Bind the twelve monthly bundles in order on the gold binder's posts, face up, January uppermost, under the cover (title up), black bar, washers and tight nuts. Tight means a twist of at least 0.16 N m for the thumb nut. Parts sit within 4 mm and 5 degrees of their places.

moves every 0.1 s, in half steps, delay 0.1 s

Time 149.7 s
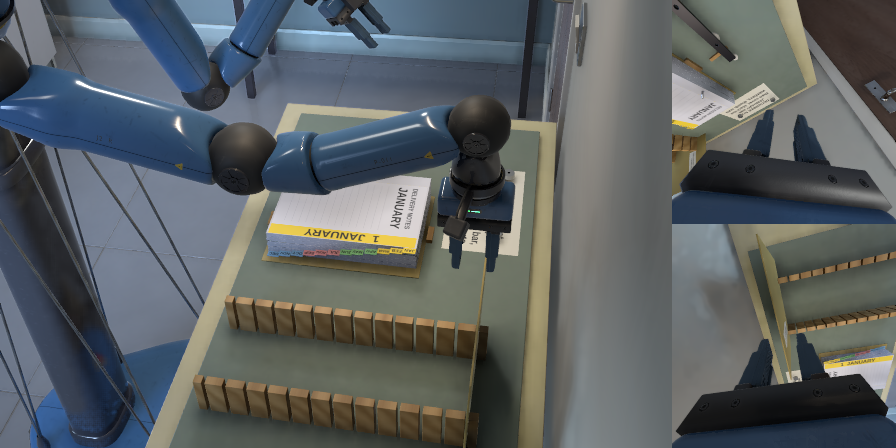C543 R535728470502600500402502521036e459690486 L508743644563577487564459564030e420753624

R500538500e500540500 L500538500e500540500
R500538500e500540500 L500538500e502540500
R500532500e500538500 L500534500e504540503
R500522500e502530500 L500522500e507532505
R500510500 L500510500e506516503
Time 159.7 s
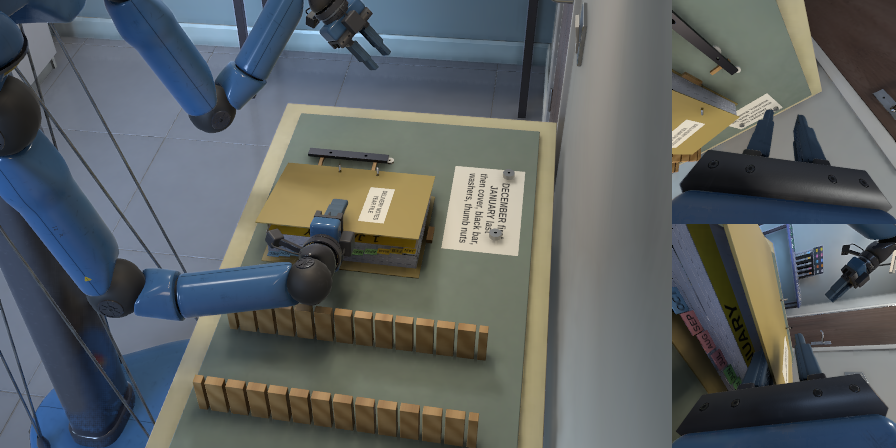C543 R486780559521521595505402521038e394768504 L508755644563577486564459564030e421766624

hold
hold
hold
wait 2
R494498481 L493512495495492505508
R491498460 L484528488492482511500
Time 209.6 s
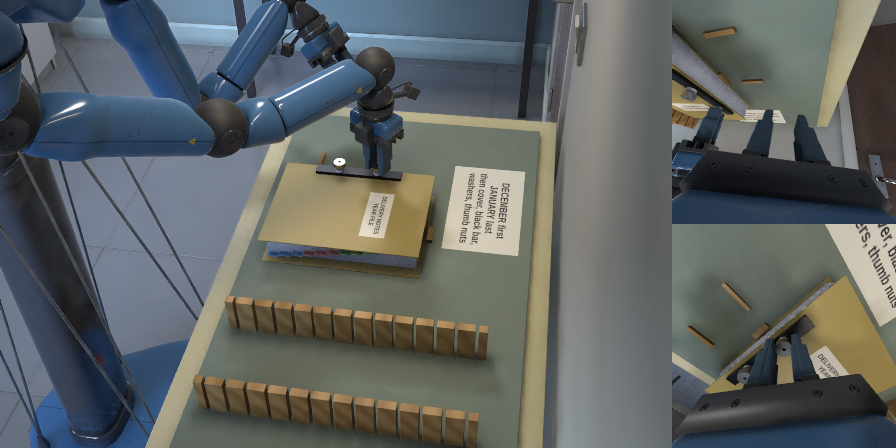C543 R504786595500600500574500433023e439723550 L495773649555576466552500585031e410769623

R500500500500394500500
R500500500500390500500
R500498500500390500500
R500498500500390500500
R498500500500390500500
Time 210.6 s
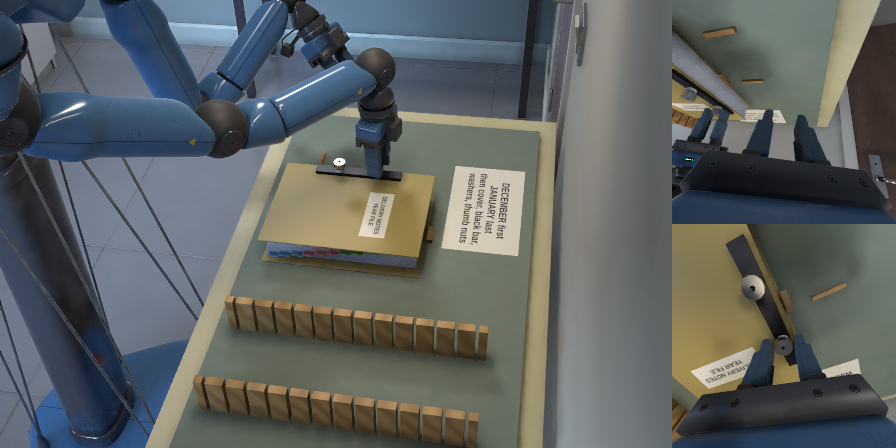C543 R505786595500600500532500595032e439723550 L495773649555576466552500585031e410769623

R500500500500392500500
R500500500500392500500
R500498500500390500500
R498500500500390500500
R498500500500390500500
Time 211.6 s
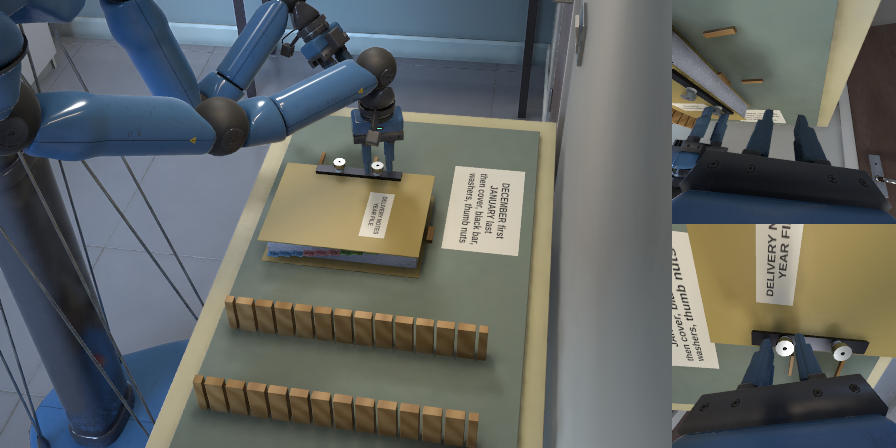C543 R504786595499600500404499472032e439722550 L495773649555576466552500585031e410769623

R500498500500390498500
R498498500500390500500
R498500500500390500500
R500500500500390500500
R500500500500392500500
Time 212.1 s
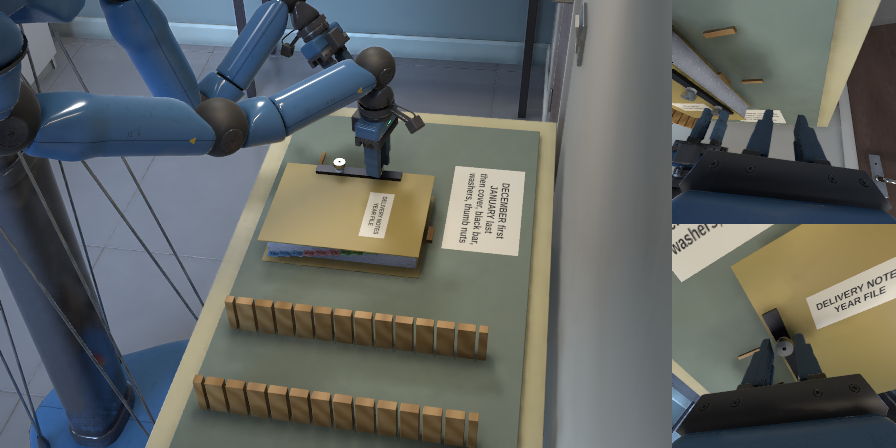C543 R504786595500600500466500406032e439723550 L495773649555576466552500585031e410769623

R500500500500398500468
R500500498500430500500
R500498500500468500500
R500498500500490500500
hold
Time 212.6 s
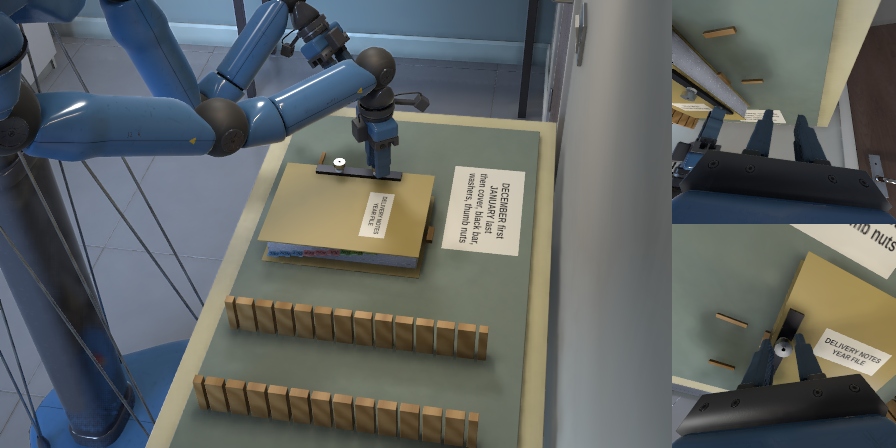C543 R504786595500600500538500408032e439723550 L495773649555576466552500585031e410769623

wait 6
R500500498
hold
hold
R500500498500546500500
R500500498500592500500
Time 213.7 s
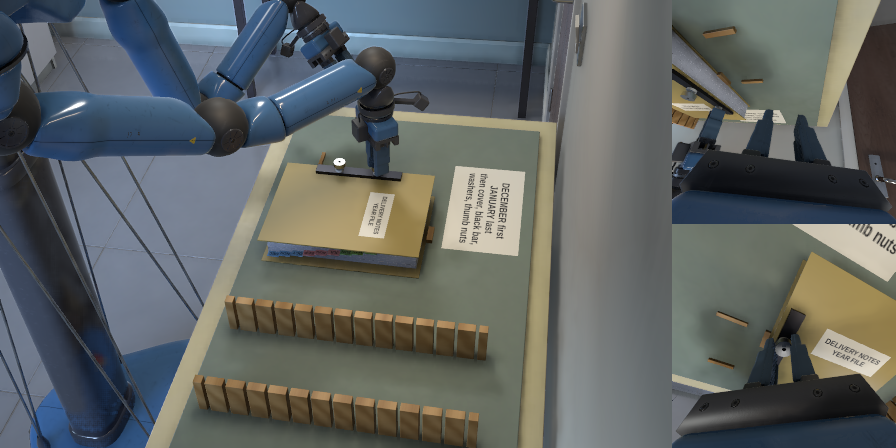C543 R504786595500600500526500403022e439723550 L494773649555576466552500585031e410769623

R500500498500608500500
R500500498500610500500
R500500498500610500500
R500500500500608500500
R500500500500608500500
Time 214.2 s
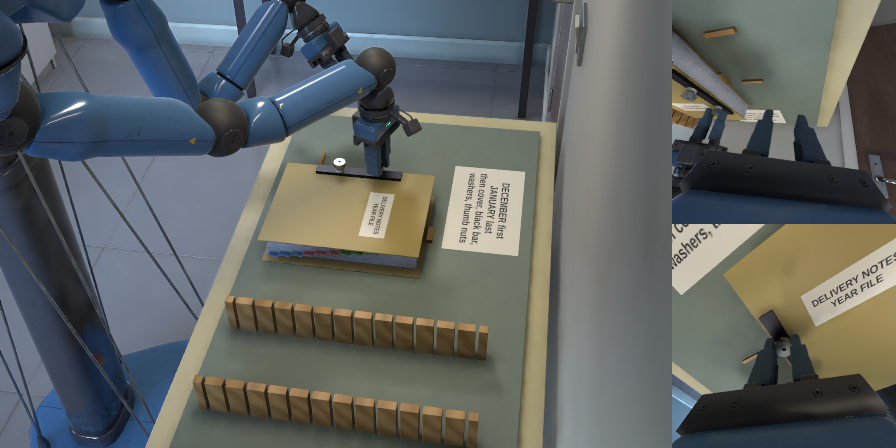C543 R504786595500600500431500428022e439723550 L494773649555576466552500585031e410769623

R500500500500610500500
R500500500500610500500
R500500500500610500500
R502500500500610500500
R502500500500610500500
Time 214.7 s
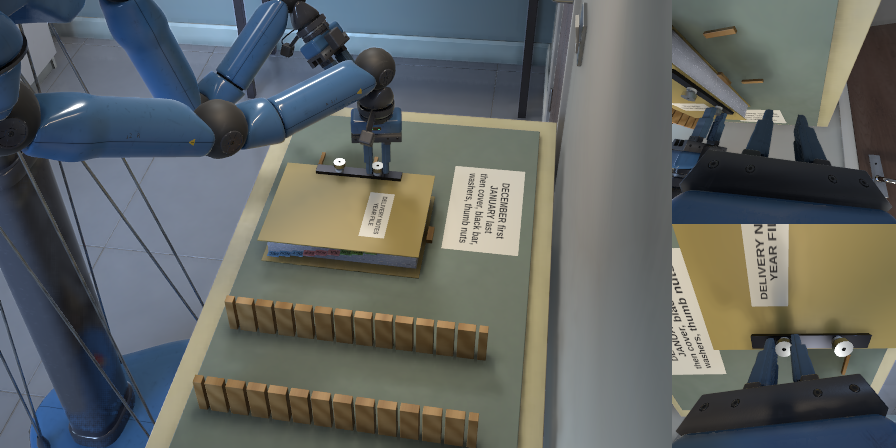C543 R504786595500600500401500513022e439724549 L494773649555576466552500585031e410769623

R502500500500610500500
R502500500500610500500
R502500500500610500500
R504500501500610500500
R504500501500610500500
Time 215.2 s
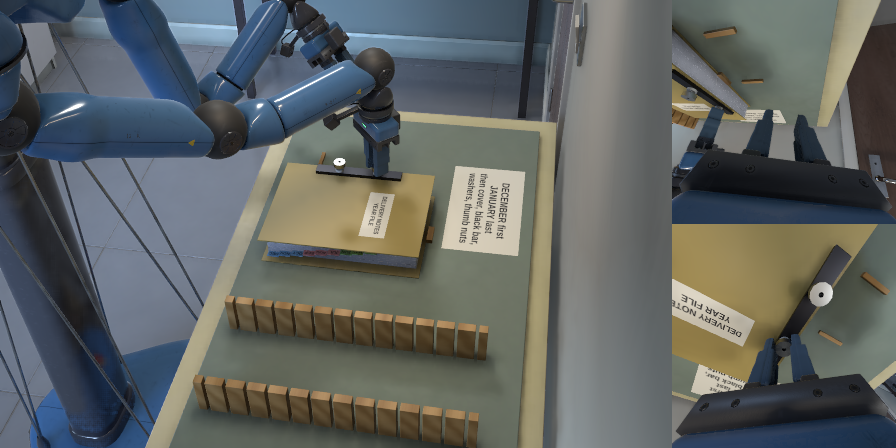C543 R504786595500600500462500592022e438724549 L494773649555576466552500585031e410769623

R504500501500608500500
R504500499500610498500
R504500499500610498500
R504500499500610498500
R504500499500610500500
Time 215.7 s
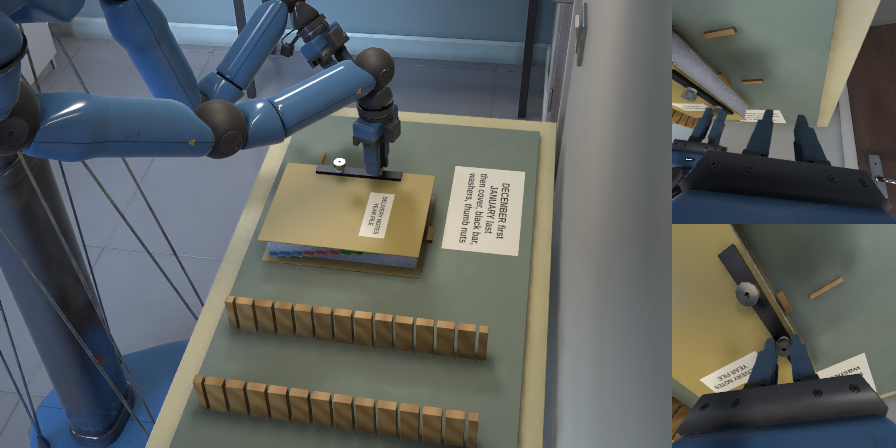C543 R504786595500600500560500580022e438724550 L494773649555576466552500585031e410769623

R504500499500610500500
R503500496500610498500
R503500496498610498500
R503500496498610500500
R503500496500608500500
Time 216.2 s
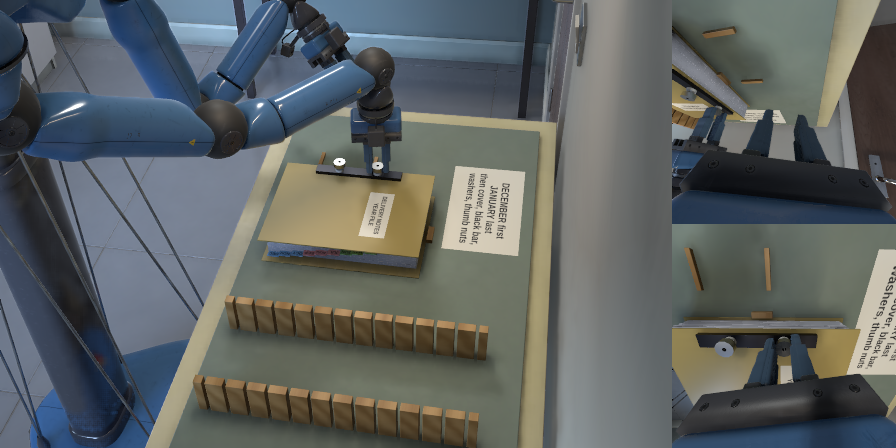C543 R504786595500600500599500488021e438724550 L495773649555576466552500585031e410769623

R501500496500602500510
R501500496500570500500
hold
R501500496498466500500
R500498498498414500500
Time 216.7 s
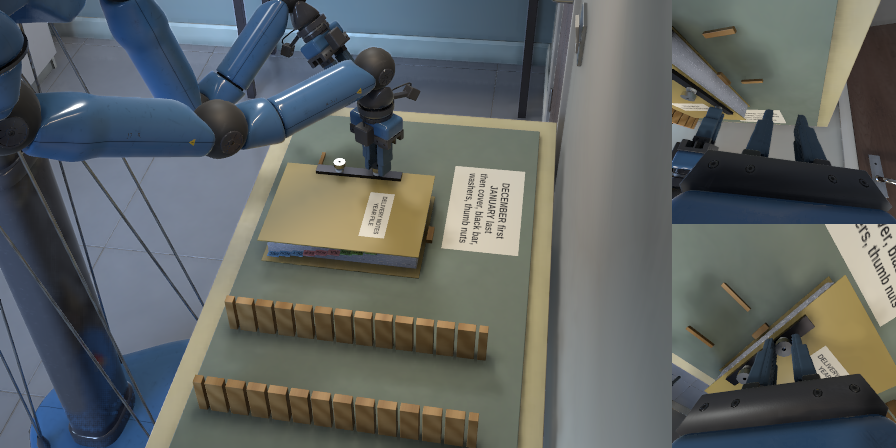C543 R504786595500600500577500436031e438724550 L495773649555576466552500585031e410769623

R500498502500392500500
R500500502500390500500
R498500500500390500500
R498498500500390500500
R500500500500390500500
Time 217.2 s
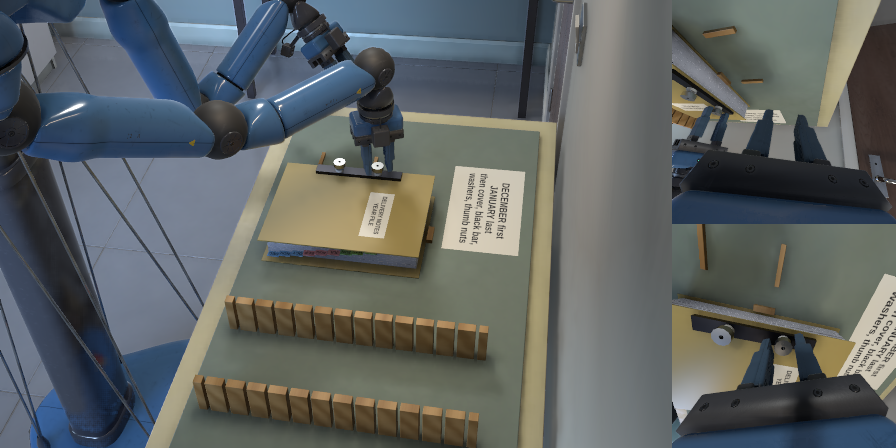C543 R504786595501600500595499530031e438724550 L495773649555576466552500585031e410769623

R500500500500390500500
R500498500500390500500
R500498500500392500500
R500500500500392500500
R500500500500390500500
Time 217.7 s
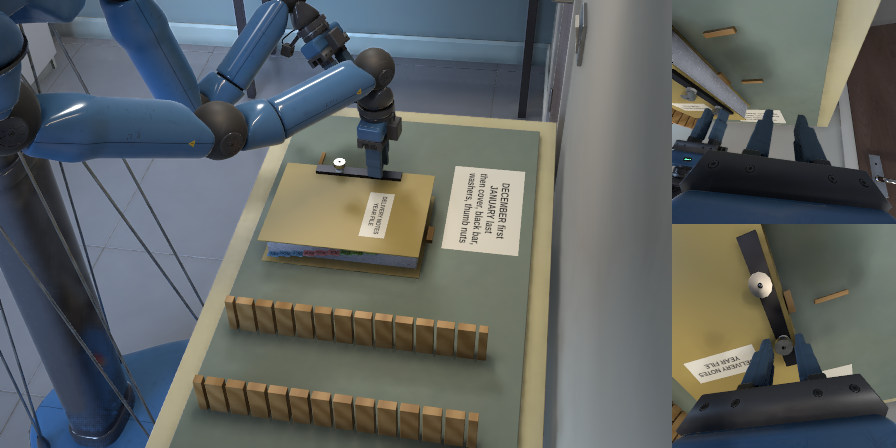C543 R504786595501600501522499597031e438724549 L495773649555576466552500585031e410769623

R500498500500390500500
R498498500498390500500
R498500498498390500500
R500500500500390500500
R500500500500390500500
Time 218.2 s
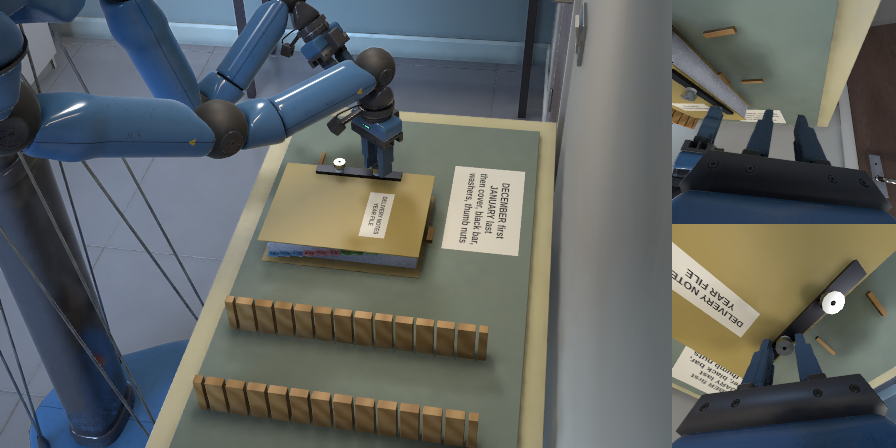C543 R504786595500600500427500568031e439724550 L495773649555576466552500585031e410769623

R500500500500392500500
R498500500500392500500
R500498500500390500500
R500500500500390500500
R500500500500390500500
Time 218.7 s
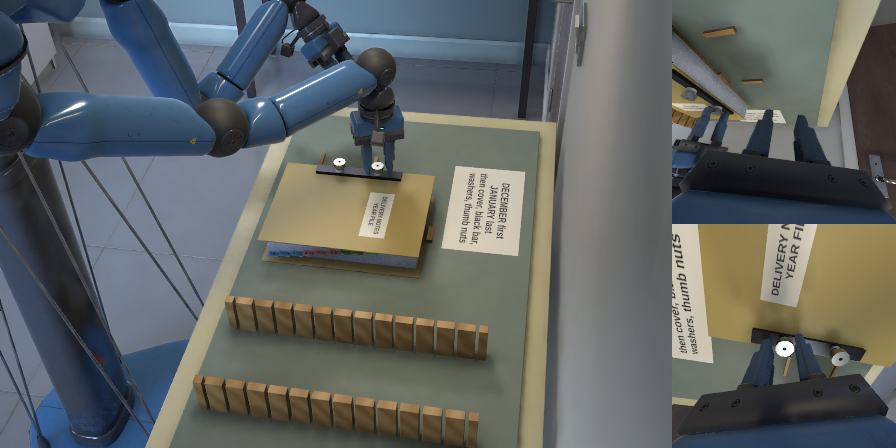C543 R505786595499600500404500472031e439723550 L495773649555576466552500585031e410769623

R498500500500390500500
R500498500500390500500
R500498500500390500500
R500498500500390500500
R500500500500392500500
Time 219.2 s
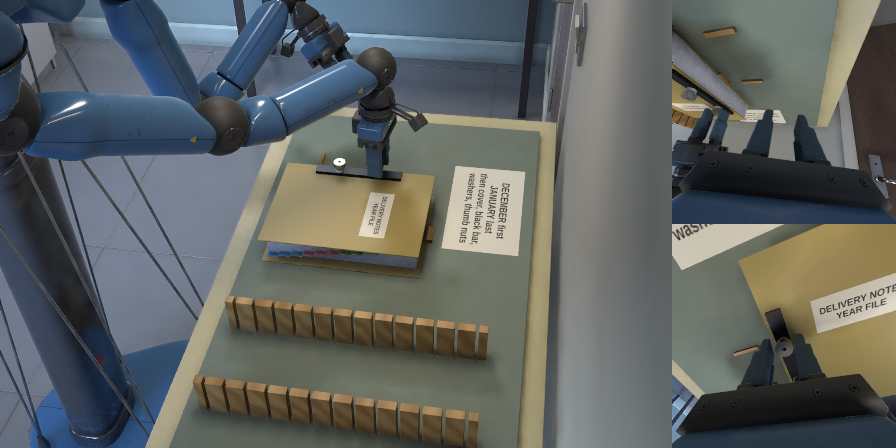C543 R504786595499600500476499403031e439722550 L495773649555576466552500585031e410769623

R500500500500398500468
R500498500500430498500
R498498500500468498500
R498500498500490500500
hold
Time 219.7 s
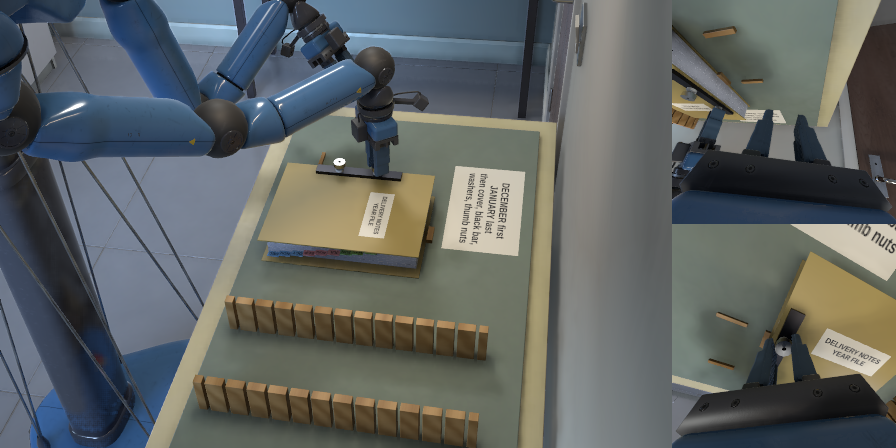C543 R504786595501600500539499408023e438723550 L495773649555576466552500585031e410769623

hold
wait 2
R500500498500546500500
R500500498500592500500
R500500498500608500500
R500500498500610500500
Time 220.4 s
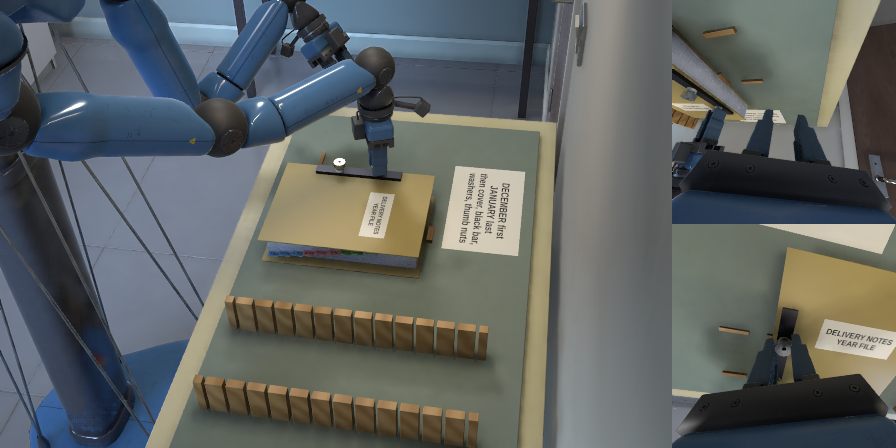C543 R504786595500600499506499400023e439723550 L494773649555576466552500585031e410769623

R500500500500610500500
R500500500500610500500
R500500500502610500500
R500500500502610500500
R500500500500610500500
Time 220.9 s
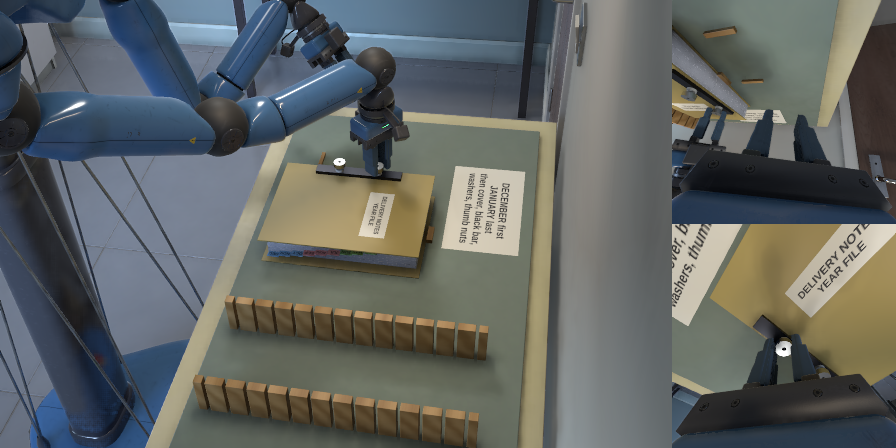C543 R504786595499600500412499453023e439723550 L494773649555576466552500585031e410769623

R500500500500610500500
R502500500500610500500
R502500500500610500500
R502500500500608500500
R502500500500608500500
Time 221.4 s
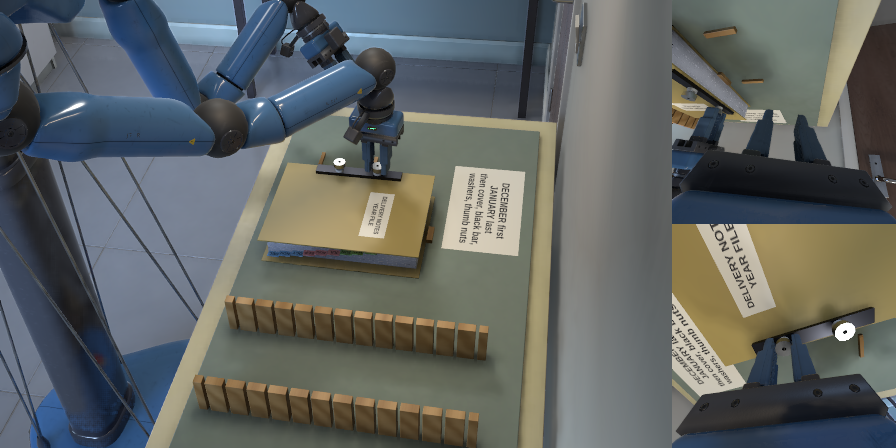C543 R504786595499600500410499543023e439723550 L494773649555576466552500585031e410769623

R502500500500610500500
R502500500500610500500
R502500500500610500500
R504500501500610500500
R504500499500610500500
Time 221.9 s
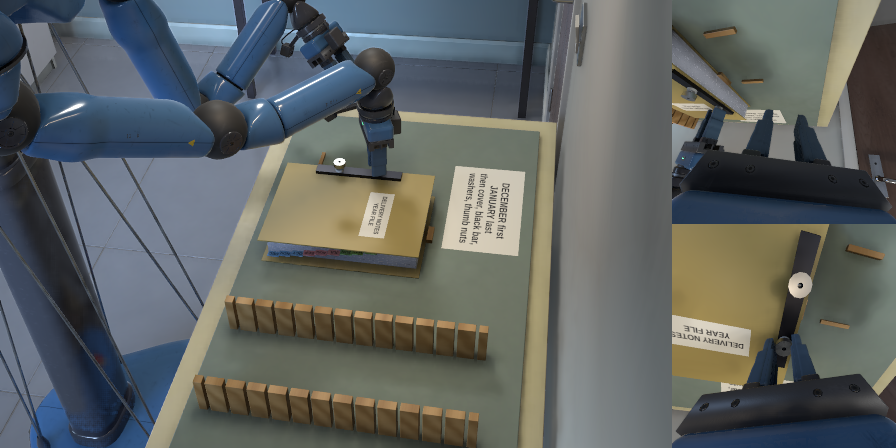C543 R504786595500600500502500600023e438724549 L494773649555576466552500585031e410769623

R504500499500610500500
R504500499500610500500
R502500498500610500500
R502500498500610500500
R502500498500610500500
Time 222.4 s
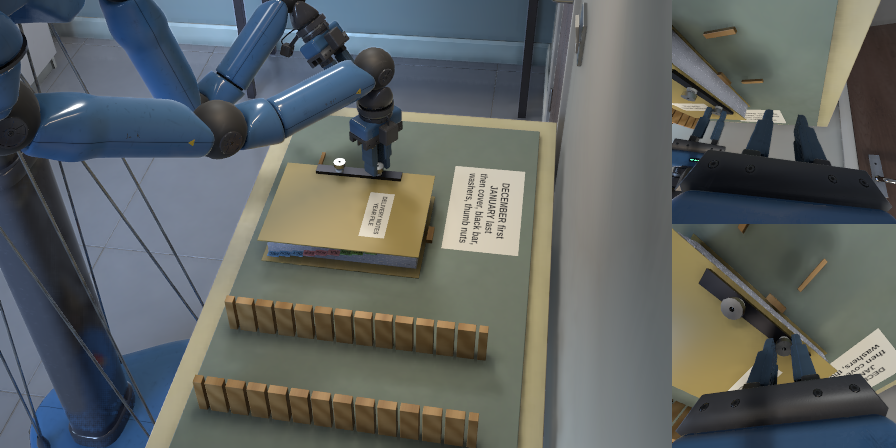C543 R504786595500600500587500549023e438724550 L494773649555576466552500585031e410769623

R503500496500610500500
R503500496500610500500
R503500496500610500500
R501500496500602500510 L500500498
R500500498500570500509
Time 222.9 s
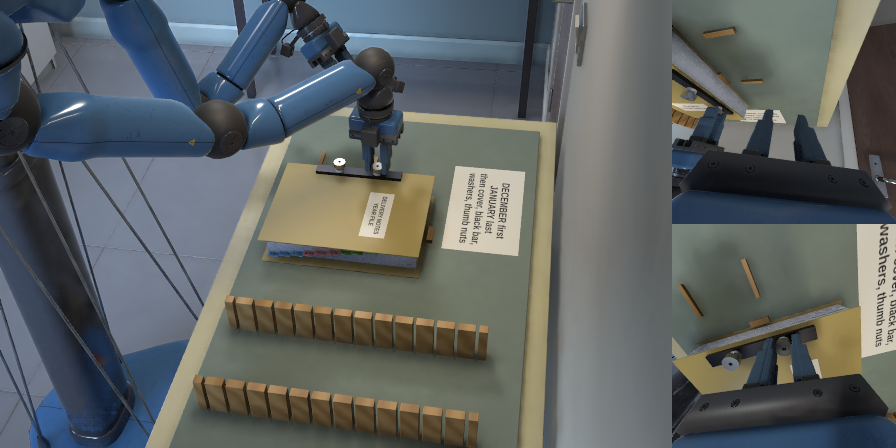C543 R504786595501600500587500450023e438724550 L494773649555576466552500585031e410769623

R500500498500526500500
R500500498500464500500
R500500500500414500500
R500500500500394500500
R500498500500390500500
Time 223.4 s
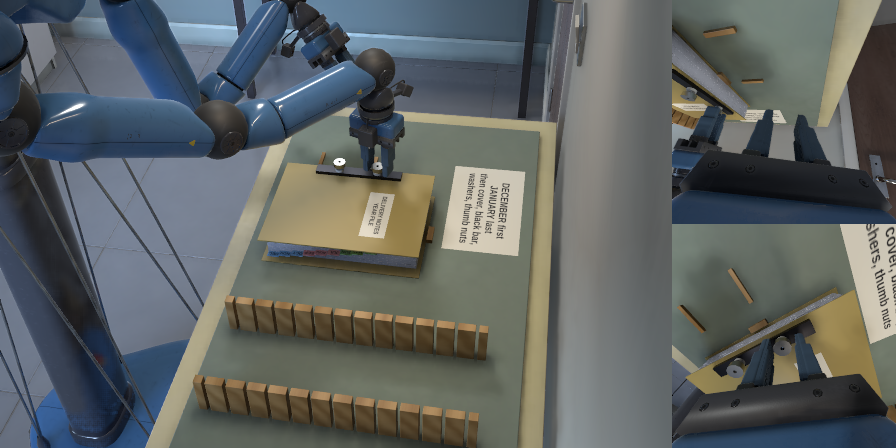C543 R505786595500600500591500459032e439724549 L495773649555576466552500585031e410769623

R498500500500390500500
R498500500500392500500
R500500500500392500500
R500498500500390500500
R500498500500390500500
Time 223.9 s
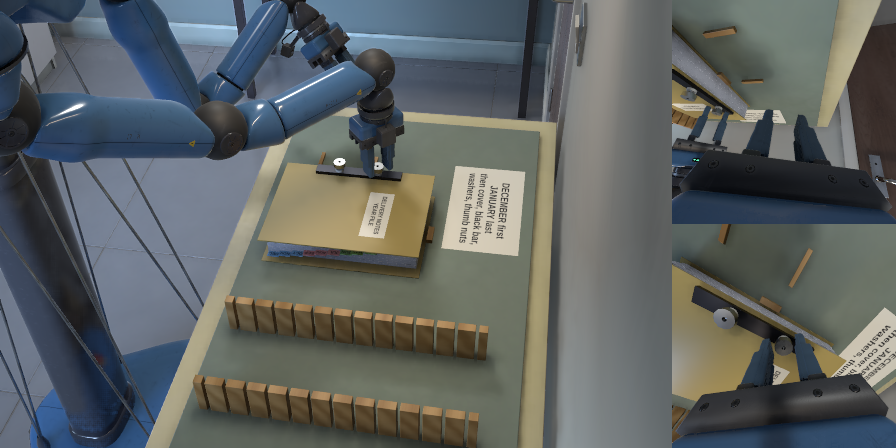C543 R504786595500600500582499558032e438724549 L495773649555576466552500585031e410769623

R500500500500390500500
R500500500500390500500
R498500500500390500500
R498498500500390500500
R500498500500392500500
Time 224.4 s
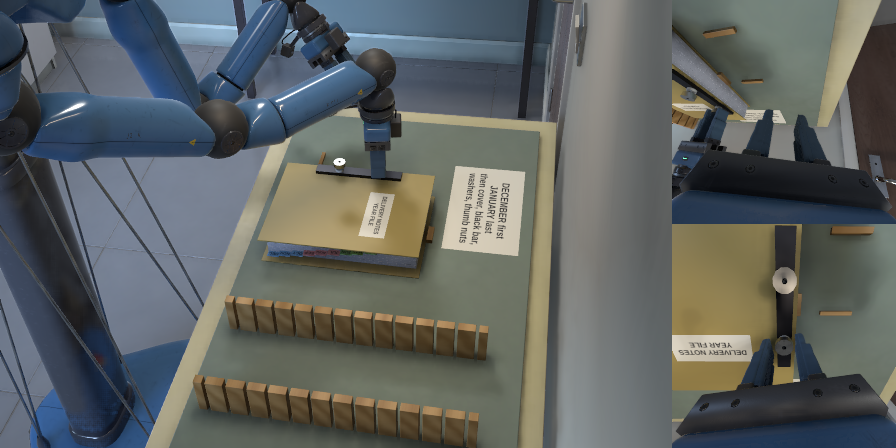C543 R504786595500600501491499600032e439724549 L495773649555576466552500585031e410769623

R500500500500392498500
R500500500500390498500
R498500500500390500500
R500498500500390500500
R500500500498390500500
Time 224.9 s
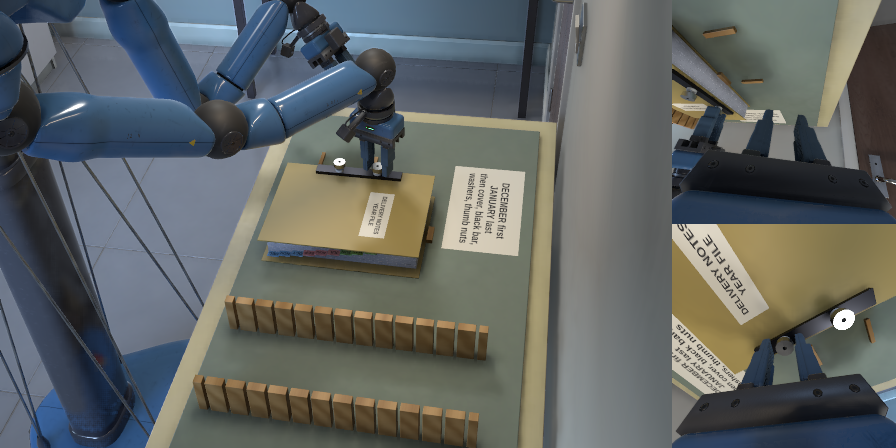C543 R504786595500600501406499533032e439723549 L495773649555576466552500585031e410769623

R500500500498390500500
R498498500500390500500
R500498500500392500500
R500500498500392500500
R500500500500390500500
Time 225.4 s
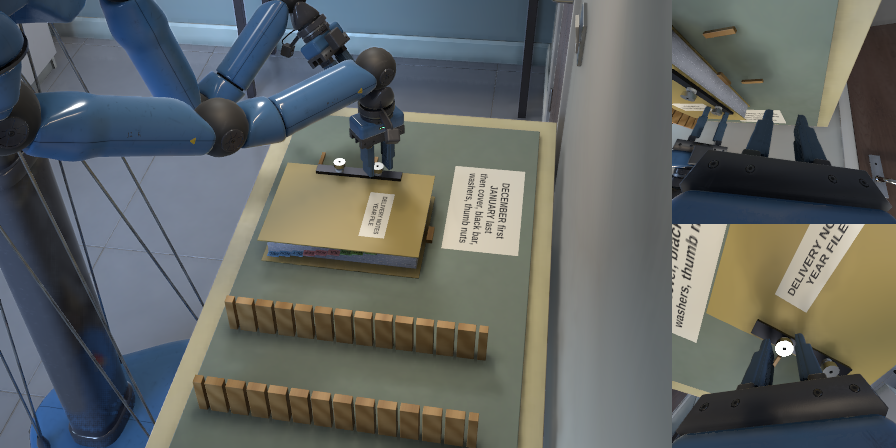C543 R504786595500600500417499444032e439723550 L495773649555576466552500585031e410769623

R500500500500390500500
R500498500500390500500
R498498500500390500500
R498500500500398500468
R500500500500430500500
